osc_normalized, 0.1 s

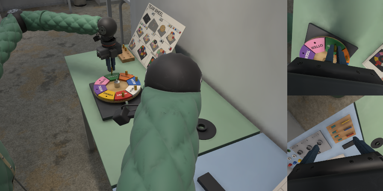R 598 -266 287, 0 0 -100, 11 99 0, 110. L 590 488 90, 0 0 -100, 94 35 0, 11. Base. Camera 474 -559 706, 20 77 -60, 97 -26 -1

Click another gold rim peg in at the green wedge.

[0.000, 0.000, 0.000, 0.000, 0.000, 0.000, -1.00, 0.000, 0.002, -0.016, 0.000, 0.000, 0.000, 1.00, 0.000, 0.000, 0.000]
